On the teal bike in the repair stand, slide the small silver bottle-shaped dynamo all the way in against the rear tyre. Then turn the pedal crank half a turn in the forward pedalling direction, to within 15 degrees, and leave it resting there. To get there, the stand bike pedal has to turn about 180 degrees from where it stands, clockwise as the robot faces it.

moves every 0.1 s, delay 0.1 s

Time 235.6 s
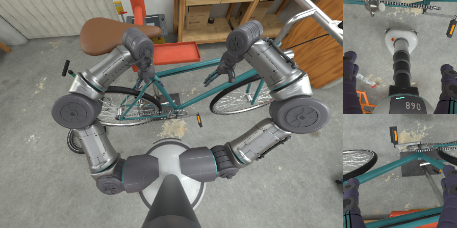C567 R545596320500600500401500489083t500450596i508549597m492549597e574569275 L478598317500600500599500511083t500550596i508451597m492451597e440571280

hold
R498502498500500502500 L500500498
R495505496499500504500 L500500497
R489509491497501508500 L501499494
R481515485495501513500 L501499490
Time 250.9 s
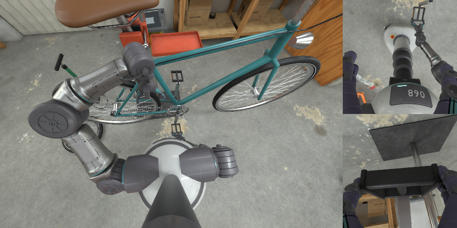C567 R508749307481578560402484489073t500457596i508542597m492542597e544672259 L479598304500600500599500511083t500550596i508451597m492451597e434568274

R463483497493498528500
R464479497494498529500
R467476497494498529500
R470473497495498529500
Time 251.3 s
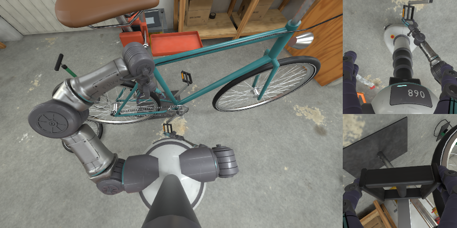C567 R491742305447567551419443491073t500457596i508542597m492542597e543672258 L479598304500600500599500511083t500550596i508451597m492451597e434568274

R475472498496498527500
R479472499496499524500
R484475499497499520500
R489480500498499516500
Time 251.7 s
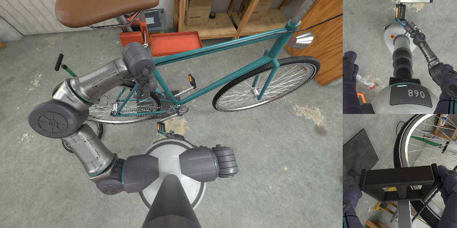C566 R479729304423544546448414495073t500457596i508542597m492542597e542673256 L479598304500600500599500511083t500550596i508451597m492451597e434568275

R493486500499500511500
R496492500500500507500
R497496501
hold
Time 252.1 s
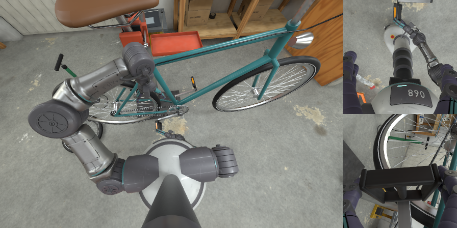C566 R476722303416529545465406496073t500457596i508542597m492542597e542673255 L479598304500600500599500511083t500550596i508451597m492451597e434568275

hold
R499501501
hold
hold
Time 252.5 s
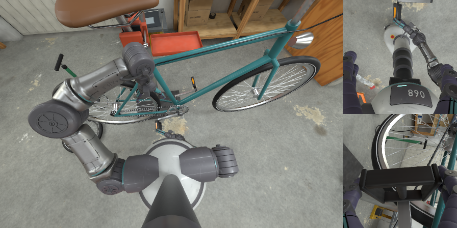C566 R476722303415529545466406496073t500457596i508542597m492542597e542673255 L479598304500600500599500511083t500550596i508451597m492451597e434568275

Rt500514502i500490502m500489502
R500500500t500502500i500498500m500498500
R503499499t500499500i500501500m500501500
R506498497
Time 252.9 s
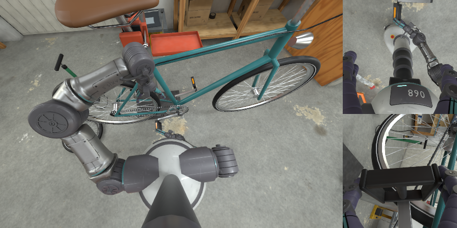C567 R476722303415529545466406496074t500457596i508542597m492542597e542673255 L479598304500600500599500511083t500550596i508451597m492451597e434568275

R512497494t500499500i500501500m500501500
R516495491
R519494490t500496500i500504500m500504500
R519493490t500495500i500505500m500506500
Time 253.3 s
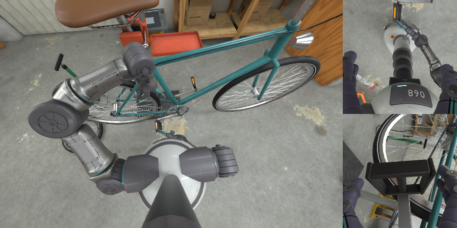C567 R481720301416529545466406496077t500455596i508544597m492544596e548673252 L479598304500600500599500511083t500550596i508451597m492451597e434568274

R517494491
R514495493i500502500
R510497495
R506498497
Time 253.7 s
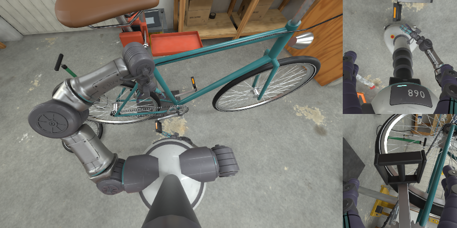C567 R488718297416529545465406496083t500450596i508549597m492550596e556672247 L479598304500600500599500511083t500550596i508451597m492451597e434568274

hold
hold
hold
hold
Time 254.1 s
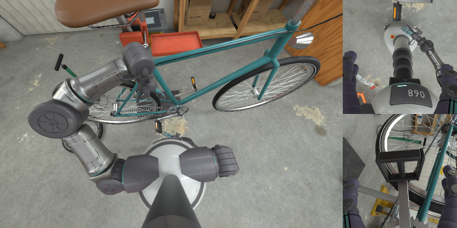C567 R490717296416529545466406496083t500450596i508549597m492550596e558671246 L479598304500600500599500511083t500550596i508451597m492451597e434568274

hold
hold
hold
hold
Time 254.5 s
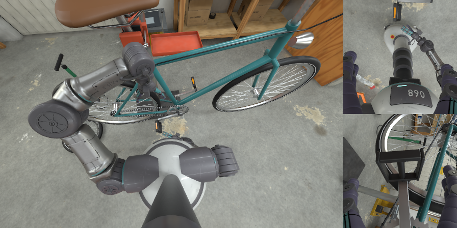C567 R490717296416529545465406496083t500450596i508549597m492550596e558671246 L479598304500600500599500511083t500550596i508451597m492451597e434568274

hold
hold
hold
hold
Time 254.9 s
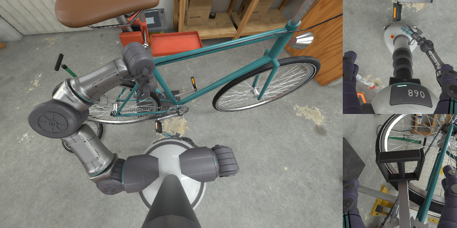C567 R490717296416529545465406496083t500450596i508549597m492550596e558671246 L479598304500600500599500511083t500550596i508451597m492451597e434568274

done
